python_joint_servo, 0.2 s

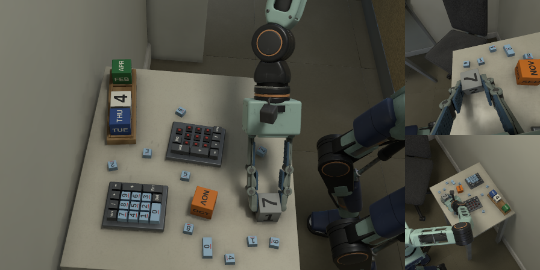R joints 38 67 45 120 11 16 64, 404 214 31, -5 71 -70, 100 6 0, 39. Torso joints 380. Camera 564 632 800, -4 -58 -81, -100 -3 6
arm.servo_j([0.656, 1.166, 0.780, 2.091, 0.193, 0.277, 1.124])
arm.gripper.move(0.039)
torso.move(0.380)

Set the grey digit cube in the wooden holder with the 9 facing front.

arm.servo_j([0.622, 1.082, 0.779, 2.119, 0.217, 0.272, 1.165])
arm.gripper.move(0.030)
